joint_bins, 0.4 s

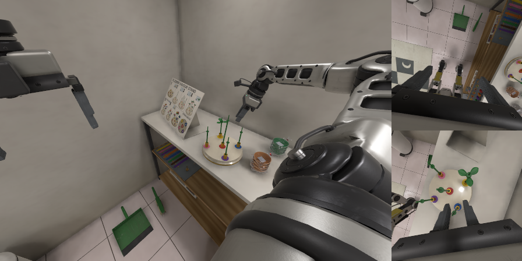R joints 31 107 -45 81 -57 68 -55, 346 -596 199, 30 16 -94, 49 -87 1, 30. L joints 125 9 -95 80 124 -97 71, 404 -13 373, 0 0 -100, 0 -100 0, 110. Torso joints 415. Base. Head -45 35. Camera 103 -62 505, 58 -58 -57, -71 -71 0

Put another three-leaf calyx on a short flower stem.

137 148 102 144 144 116 124 69 128 128 128 128 128 128 128 255 128 128 128 128 128 128
